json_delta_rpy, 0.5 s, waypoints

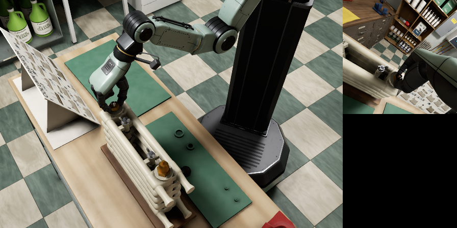R 644 -354 259, 0 0 -100, 83 -55 0, 11, tips 19 33 148, 21 73 150, 9 54 76, -13 52 67. Base. Camera 1227 77 1126, -56 -23 -79, -38 93 0

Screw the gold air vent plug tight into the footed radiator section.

{"arm": {"position": {"x": -1.6, "y": 0.0, "z": -0.1}, "rotation": {"roll": -0.2, "pitch": -0.1, "yaw": -45.0}, "grip": 0.00, "thumb": {"thumb_x": 2.3, "thumb_y": 19.0, "thumb_z": -5.0}, "index": {"index_x": 2.8, "index_y": -19.4, "index_z": -6.7}, "middle": {"middle_x": 0.0, "middle_y": 0.1, "middle_z": 0.1}, "ring": {"ring_x": 0.0, "ring_y": 0.0, "ring_z": -0.1}}}
